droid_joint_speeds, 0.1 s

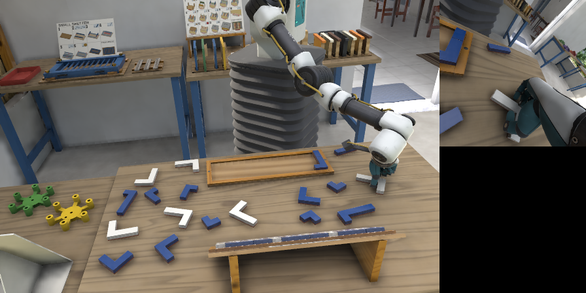R joints 46 19 36 47 -99 -113, 494 -323 826, 0 0 -100, -15 99 0, 16, tips 17 25 106, 17 68 108, 6 43 74, -10 41 66, -22 39 60. Torso joints 423. Base. Camera 651 -1303 1536, -53 67 -52, 81 58 -8

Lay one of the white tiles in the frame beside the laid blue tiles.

[0.00, 0.00, 0.00, 0.00, 0.00, 0.00, 0.89, 0.003, 0.056, 0.000, 0.001, -0.045, -0.001, 0.000, 0.000, 0.000, 0.000, 0.000, 0.000, 0.000, 0.000, 0.000, 0.000, 0.000, 0.000, 0.00]
